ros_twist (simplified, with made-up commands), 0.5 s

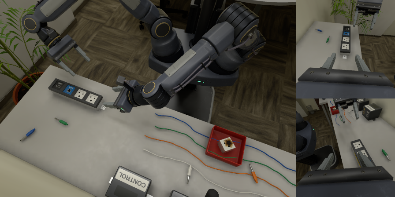R 374 -458 140, 23 74 -63, 94 -33 -5, 78. L 477 -276 140, -9 -80 -59, -99 12 0, 63. Base. Camera 800 -31 798, -47 -14 -87, -28 96 -1

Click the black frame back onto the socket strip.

finished: true
